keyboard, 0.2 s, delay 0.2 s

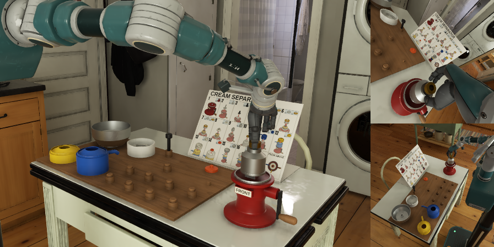R 201 327 985, 0 100 0, 18 0 98, 42, tips 15 18 124, 24 75 125, 7 75 126, -10 40 66, -21 39 60. Camera 1329, 0 27 96, 100 -2 0

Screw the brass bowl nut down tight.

> d1 e1 x14 thumb 0 11 1 index 0 -5 0 middle 0 -5 0
